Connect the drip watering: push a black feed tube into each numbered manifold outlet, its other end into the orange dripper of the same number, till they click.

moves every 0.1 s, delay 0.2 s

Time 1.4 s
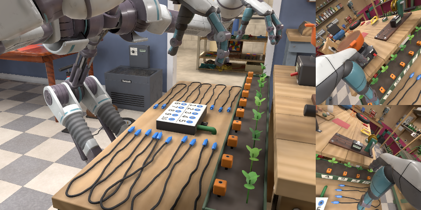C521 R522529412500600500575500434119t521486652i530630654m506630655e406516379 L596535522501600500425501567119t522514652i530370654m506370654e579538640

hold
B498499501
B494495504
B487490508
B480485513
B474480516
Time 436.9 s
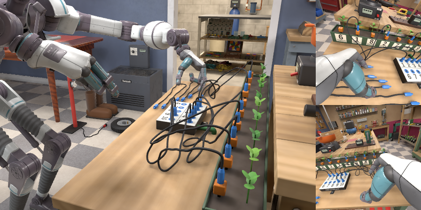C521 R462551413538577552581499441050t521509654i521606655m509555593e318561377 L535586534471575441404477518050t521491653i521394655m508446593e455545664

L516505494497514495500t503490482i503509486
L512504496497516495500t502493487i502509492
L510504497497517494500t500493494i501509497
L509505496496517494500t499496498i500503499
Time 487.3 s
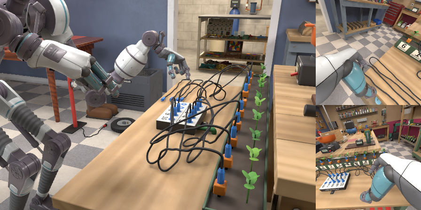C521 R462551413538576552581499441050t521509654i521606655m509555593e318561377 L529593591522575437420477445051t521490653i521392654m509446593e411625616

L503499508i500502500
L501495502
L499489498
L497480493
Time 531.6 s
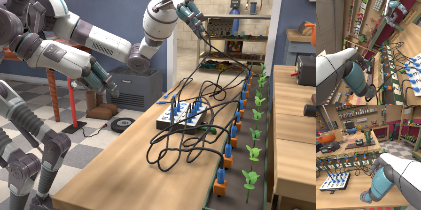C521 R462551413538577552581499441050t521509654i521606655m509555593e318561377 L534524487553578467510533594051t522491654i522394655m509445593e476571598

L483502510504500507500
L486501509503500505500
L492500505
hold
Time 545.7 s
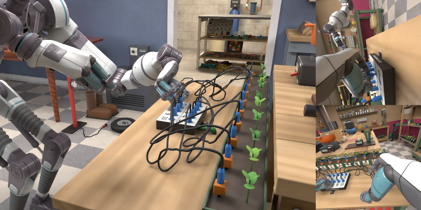C521 R462551413538577552581499441050t521509654i521606655m509555593e318561377 L520583476559546433573507568000t524458633i528432636m509444579e447606607

Lt503483492i503516489
L500502500t503479490i502520486
L500503500t504479489i501521485
Lt505478489
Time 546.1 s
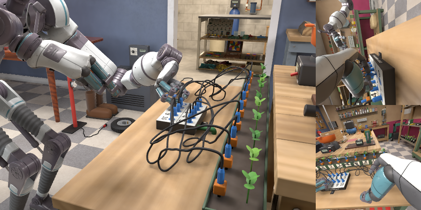C521 R462551413538577552581499441050t521509654i521606655m509555593e318561377 L520583475559546433573507568000t524458633i531432636m509444579e447606607

L500503499
L500504499500500502500
L500506499499501503500
L500506499499501503500
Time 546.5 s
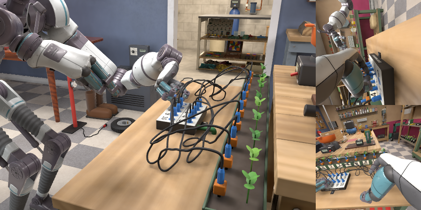C521 R462551413538577552581499441050t521509654i521606655m509555593e318561377 L521583476559545433573507568000t523457633i527432636m509444579e447606607

L499506499500500502500
hold
hold
hold
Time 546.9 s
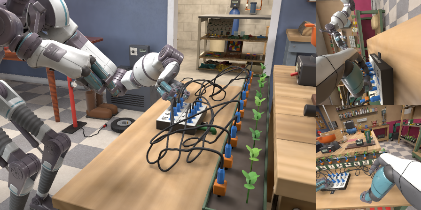C521 R462551413538577552581499441050t521509654i521606655m509555593e318561377 L521584476557547432573509568000t523457633i527432636m509444579e447606606

L499505499499500502500t507475486i506524482
L499507499499500504500t508471483i507528478
L500509499499500505500t508471482
L500511498499501505500i507528477
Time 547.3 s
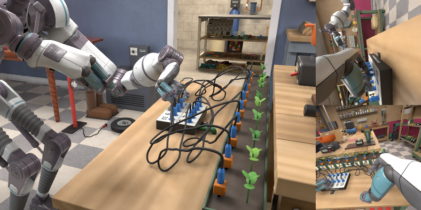C521 R462551413538577552581499441050t521509654i521606655m509555593e318561377 L521584476557547432573510568000t523457633i527432636m509444579e447606607

L499513498499501506500t506470481i507528478
L499514499499500506500
L500515498499500506500
L500515498500500506500
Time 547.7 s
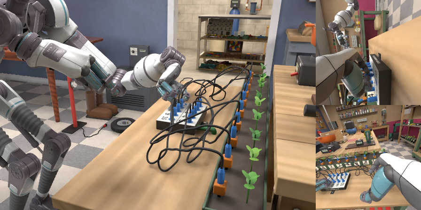C521 R462551413538577552581499441050t521509654i521606655m509555593e318561377 L521585476553549431572516567000t521457633i527432637m509444579e447606606

L500513498499500505500
L500515499499500505500
hold
hold
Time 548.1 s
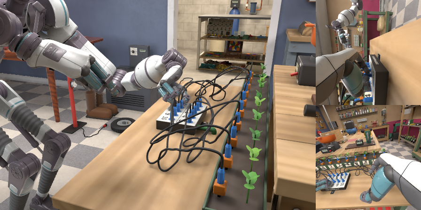C521 R462551413538577552581499441050t521509654i521606655m509555593e318561377 L521587476550552431571522567000t519456632i527431637m509444579e446607605

hold
L500507499t506485493i504517490
L500502500t501500500i500501500
L501500500t500501500i500499500
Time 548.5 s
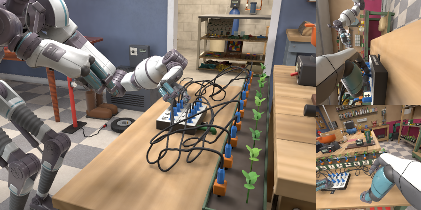C521 R462551413538577552581499441050t521509654i521606655m509555593e318561377 L521587476549553430570524567000t517455632i527431638m509444579e446607605

L501499501
L500497502t500501500i500499500
L499496504t500502500i500499500
L496493507t500505500i499495499m500500501
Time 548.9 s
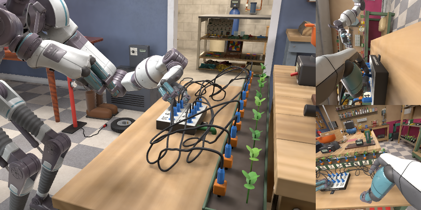C521 R462551413538577552581499441050t521509654i521606655m509555593e318561377 L521587476548553430570524567000t517456632i527429638m509444579e446607605

L493492511t503508501i499490498m500501506
L487492518t505510501i499489498m500500507
L482493525500500501500t505511503i499490499m500500507
L482495528499496506500t503511502i499491499m500500507
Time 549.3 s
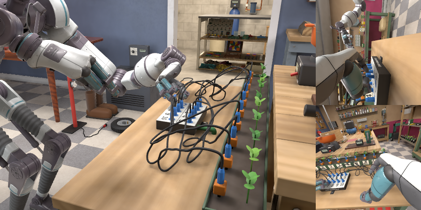C521 R462551413538576552581499441050t521509654i521606655m509555593e318561377 L518584480548553430570524567009t519463633i526421636m509445582e446607608

L485498527497491511500t501511503i499491499m500501506
L489500524496489514500t498510508i498491504m500501505
L491500521496488514500t497510513i498493509e477512515
L493500519496488514500t499509514i497490515
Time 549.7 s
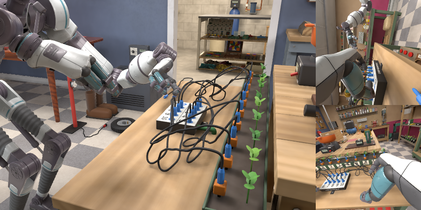C521 R462551413538576552581499441050t521509654i521606655m509555593e318561377 L511582492549557433561533572029t523477636i525409635m509445591e439609619

L494501517496488514500t501510510i498490514
L495500516496488514500
L495501515496488514500t501503502i500497503
L496500514496488514500t500499501
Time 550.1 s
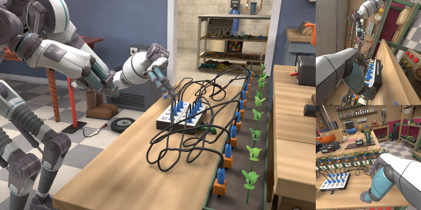C521 R462551413538576552581499441050t521509654i521606655m509555593e318561377 L508583500547563439538548579049t522490652i521395653m509446593e430613625

L496500513496488514500
L496499512496488514500t499499499
L496499511496488514500
L496499511497488514500e484510494
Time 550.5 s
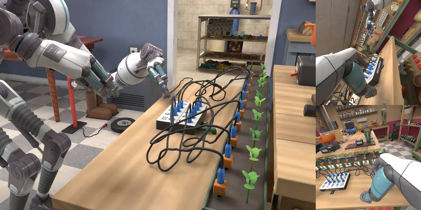C521 R462551413538576552581499441050t521509654i521606655m509555593e318561377 L506583507543570443512558580050t522490654i521393654m509446593e423616628

L496499510497488514500
L496498509496488514500
L496498510496488514500
L496497509497488514500
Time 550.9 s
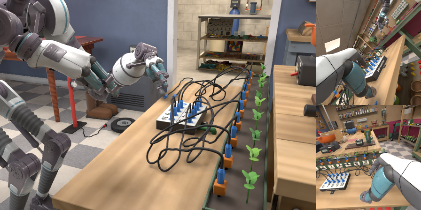C521 R462551413538577552581499441050t521509654i521606655m509555593e318561377 L505583512538575446485562577050t521490653i521393654m509446593e416620626

L497497509497488514500
L497497508497488514500
L497496509497488514500e491509481
L497495508496488514500e493509479
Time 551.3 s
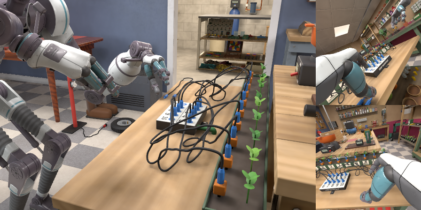C521 R462551413538577552581499441050t521509654i521606655m509555593e318561377 L503582516530580448459561568050t521490653i521394654m509446593e411624622

L498496508497488514500e496507481
L498496508497488514500
L498494508497488514500
L499494508497488514500
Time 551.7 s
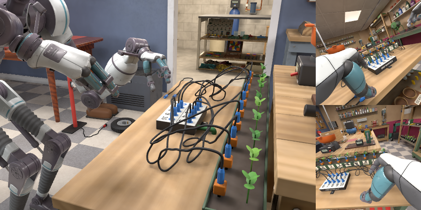C521 R462551413538577552581499441050t521509654i521606655m509555593e318561377 L501580519522582448436553556050t521490653i521394654m509446593e408627614

L499494507497488514500
L500495508497488514500
L501494508497488514500
L501494509497488514500
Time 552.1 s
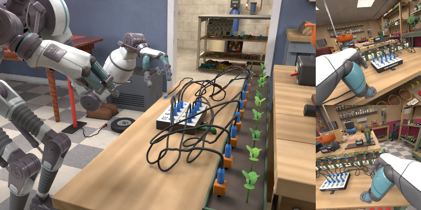C521 R462551413538577552581499441050t521509654i521606655m509555593e318561377 L500578523514583446417539540050t521490653i521394654m509446593e409629606

L501495508497488514500
L501496509497488514500e512497489
L502498509497488514500e515494505
L503500509497488514500e514493506
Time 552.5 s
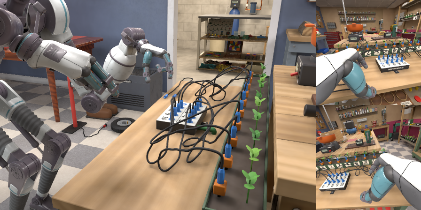C521 R462551413538577552581499441050t521509654i521606655m509555593e318561377 L500575526506582443405522522050t521490653i521394654m509446593e412629599

L504502510497488514500
L504505508497488515500
L503508506497488515500e506497499
L503512504497488514500e505496509
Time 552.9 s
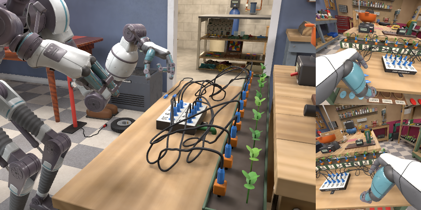C521 R462551413538577552581499441050t521509654i521606655m509555593e318561377 L501576530499579439400502503050t521490653i521394654m509446593e417627599

L503516503497489513500e500500504
L503520501498492510500
L501521500499495506500
L500514500
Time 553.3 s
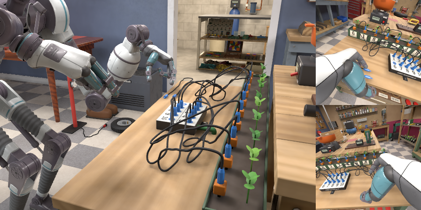C521 R462551413538577552581499441050t521509654i521606655m509555593e318561377 L502581532494575434403481487050t521490653i521394654m509446593e418626599

hold
hold
hold
L501505500
L501509501
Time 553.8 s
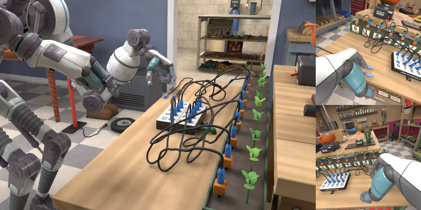C521 R462551413538577552581499441050t521509654i521606655m509555593e318561377 L503586532493575434404477484050t521490653i521394654m509446593e414628598

L500512502
L500511502
L500509501
L501507499
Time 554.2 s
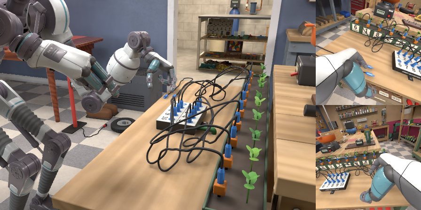C521 R462551413538577552581499441050t521509654i521606655m509555593e318561377 L503589532493575434404478485050t521490653i521394654m509446593e412629599

L504504498
L507502496
L512501494
L515501493
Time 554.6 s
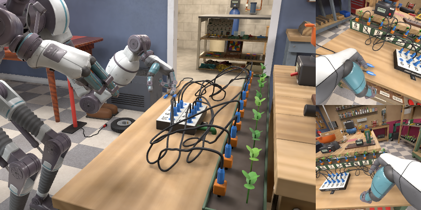C521 R462551413538577552581499441050t521509654i521606655m509555593e318561377 L503592532493575434404478485050t521490653i521394654m509446593e410629599

L514501493
L511501495
L505498498i500498500
L499494500
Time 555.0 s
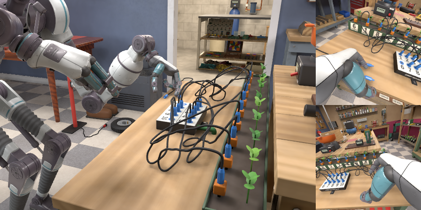C521 R462551413538577552581499441050t521509654i521606655m509555593e318561377 L509592529493575434404478485049t521490653i522395655m509446593e414628597

L497488501
L499485501
L500489500
hold
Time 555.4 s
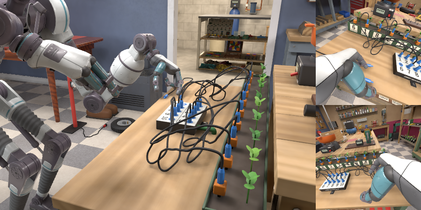C521 R462551413538577552581499441050t521509654i521606655m509555593e318561377 L510590529493575434404478485050t521490653i521394655m509446593e416627597

hold
hold
L500499505t501497498i500504498
L501498509500501499500t501492491i500507492
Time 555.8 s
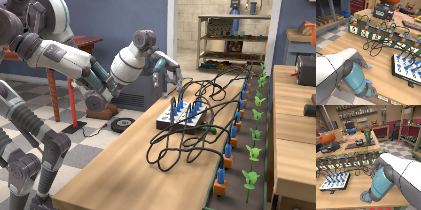C521 R462551413538577552581499441050t521509654i521606655m509555593e318561377 L510587529493575434404478484050t521490653i521394655m509446593e418626596

L501500508500507497500t502489483i501509486
L501503505499513494500t502491484i503509484
L501505503499516493500t502493489i503508489
L501504502499516493500t501492496i502509495
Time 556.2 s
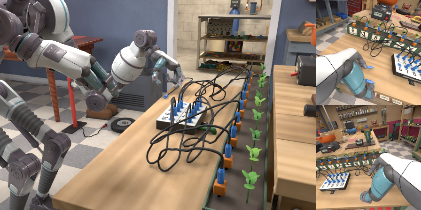C521 R462551413538576552581499441050t521509654i521606655m509555593e318561377 L510587532491575435402481491033t523479640i523404643m509446593e418626599

L502503501498516493500t500496499i501503499
L501503501498516493500t499497500i500504500
L501505501499515493500t500497500i500501500
L501505502499514493500t500500499i500506499m500500499
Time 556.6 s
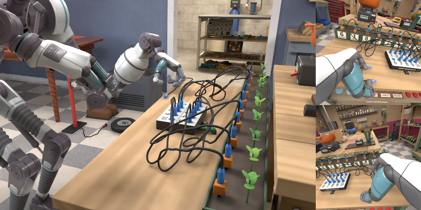C521 R462551413538577552581499441050t521509654i521606655m509555593e318561377 L510588532483575436402491515022t524472633i525412635m509446593e417625606

L501509502499511495500t500501500i500501500m499500500
L500512503499507497500t500498500i500501500m499500500
L500509502t500496499i500503499m500500499
L500503501t501491497i502509497m501500496
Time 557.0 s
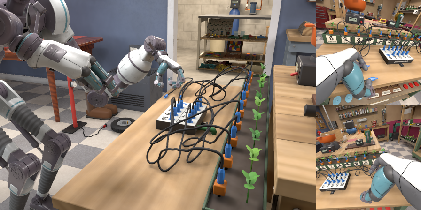C521 R462551413538577552581499441050t521509654i521606655m509555593e318561377 L510592533479577440406500534020t524471633i525416635m508446593e417624611

Lt500499500i500500501m500500501
Lm500500502
L500501499i499495502
L498505492
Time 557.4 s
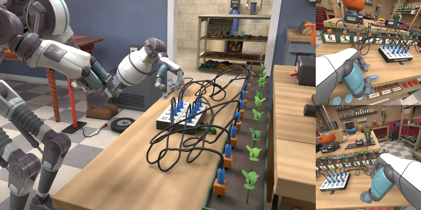C521 R462551413538577552581499441050t521509654i521606655m509555593e318561377 L510593534478576439406501535012t524465632i526420635m508446592e416625611

L496510485
L496512487
L498512493e492504494
L500510498e493504496
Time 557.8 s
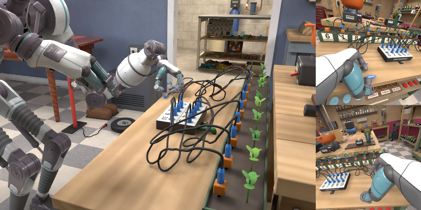C521 R462551413538577552581499441050t521509654i521606655m509555593e318561377 L509596530478577439406501535016t524467633i526416636m508446593e415626610

L500509500e494503499
Le496501500
hold
L500503500
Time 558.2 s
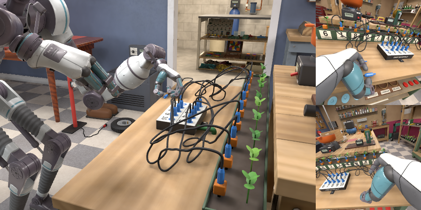C521 R462551413538577552581499441050t521509654i521606655m509555593e318561377 L509600529478576439406501535016t525467633i526417635m508446593e412627608

Lt499500501
Lt499499501i500502500
Lt499496501i500505500
hold
Lt499496500i501505500
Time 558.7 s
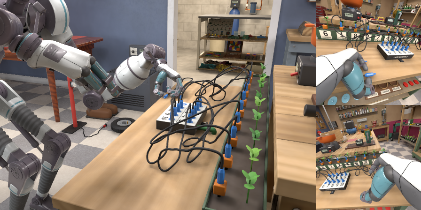C521 R462551413538577552581499441050t521509654i521606655m509555593e318561377 L509600529478577439406501535015t525467633i526417635m508446593e412627608

Li501505500
Li501505500
Lt498497500i500505500
Li500505500
